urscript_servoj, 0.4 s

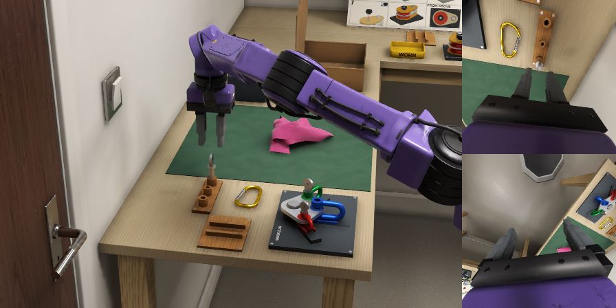R joints 150 37 73 110 101 117 -151, 345 -99 352, 0 0 -100, 0 100 0, 94. L joints 110 29 45 45 -24 -96 -4, 658 364 120, 0 0 -100, 62 78 0, 31. Torso joints 761. Camera -700 1032 839, 79 -42 -45, -47 -88 0
servoj([2.6178, 0.6476, 1.2668, 1.9207, 1.7667, 2.0421, -2.6425]) # right
rq_move(0) # right
servoj([1.9243, 0.5142, 0.7867, 0.7845, -0.4121, -1.6765, -0.0766]) # left
rq_move(171) # left
set_torso([0.761])

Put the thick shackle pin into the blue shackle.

servoj([1.9227, 0.5167, 0.7846, 0.7903, -0.4153, -1.6691, -0.0782]) # left
